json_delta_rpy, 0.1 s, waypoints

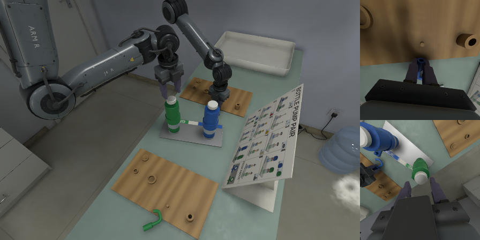R 169 -41 253, -1 0 -100, -45 -89 0, 51. L 304 186 26, 0 0 -100, 96 -27 0, 17. Base. Camera 473 -507 724, -33 56 -76, 89 46 -4

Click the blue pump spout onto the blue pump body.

{"right": {"position": {"x": 30.4, "y": 49.7, "z": 10.0}, "rotation": {"roll": -0.1, "pitch": 1.3, "yaw": -26.5}, "grip": 0.30}, "left": {"position": {"x": -4.2, "y": -13.5, "z": 60.0}, "rotation": {"roll": -12.3, "pitch": -11.2, "yaw": 13.0}, "grip": 0.00}, "base": {"forward": -0.3, "left": 0.0, "turn_left": 0.0}}
